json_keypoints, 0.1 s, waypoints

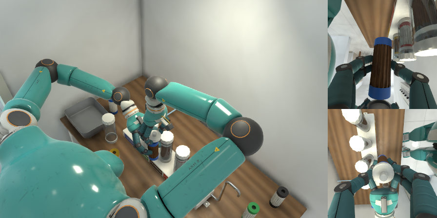R 354 -41 317, 0 1 -100, -98 20 0, 39, tips 0 -27 144, 12 28 146, -12 28 146. L 356 -34 229, -17 -82 -55, 98 -20 1, 33, tips 0 24 144, 12 -27 146, -12 -25 146. Base. Camera -143 -412 1128, 56 38 -73, 60 -80 4
{"right": {"points": [353.5, -41.7, 436.6, 382.3, -46.7, 316.6, 324.8, -34.8, 316.6], "thumb": [0.0, -27.4, 144.4], "index": [11.5, 28.3, 146.1], "middle": [-11.5, 28.5, 146.1]}, "left": {"points": [375.4, 64.0, 295.6, 381.3, -39.3, 229.5, 329.8, -28.7, 229.2], "thumb": [0.0, 23.9, 144.1], "index": [11.5, -26.7, 146.2], "middle": [-11.5, -24.8, 145.9]}, "base": [0.0, 0.0, 0.000]}

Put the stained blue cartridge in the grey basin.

{"right": {"points": [353.5, -41.1, 435.9, 375.3, -44.4, 315.9, 331.7, -35.8, 316.0], "thumb": [0.0, 14.7, 121.0], "index": [11.5, -7.8, 131.1], "middle": [-11.5, -7.1, 131.6]}, "left": {"points": [379.0, 99.5, 305.0, 380.3, 4.2, 229.6, 343.1, 11.7, 229.1], "thumb": [0.0, -15.7, 120.9], "index": [11.5, 9.3, 130.2], "middle": [-11.5, 9.1, 131.0]}, "base": [0.5, -0.3, 0.000]}
